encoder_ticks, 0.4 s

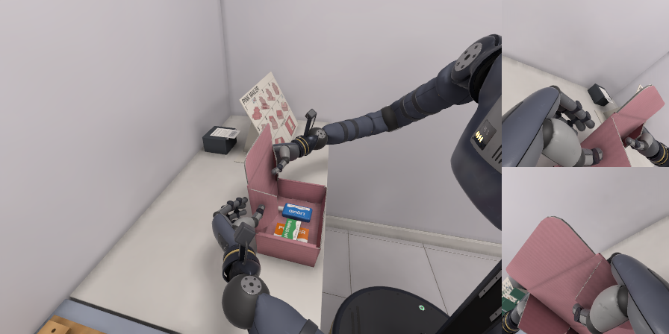R joints 22 45 -42 105 99 -12 33, 534 -68 160, 5 99 -14, 100 -5 0, 14, tips 16 29 122, 20 57 124, 4 58 124, -12 57 122, -28 59 109. L joints 24 34 -30 90 114 -41 12, 551 76 160, -19 -97 -14, -98 19 0, 30, tips 15 -13 125, 21 -55 126, 4 -60 125, -12 -56 122, -28 -60 110. Torso joints 684. Base. Camera 413 461 543, 25 -79 -56, -96 -28 -4
2293,2555,1568,3247,3171,1913,2425,14,16,29,122,20,57,124,4,58,124,-12,57,122,-28,59,109,2319,2439,1712,3076,3344,1578,2181,30,15,-13,125,21,-55,126,4,-60,125,-12,-56,122,-28,-60,110,684,0,0,2048

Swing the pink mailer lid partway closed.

2306,2567,1533,3259,3043,1958,2563,0,16,50,116,20,36,116,5,46,121,-12,53,120,-28,52,109,2309,2442,1708,3093,3326,1613,2198,20,15,-19,124,21,-49,125,4,-53,125,-12,-51,122,-28,-53,110,685,0,0,2048
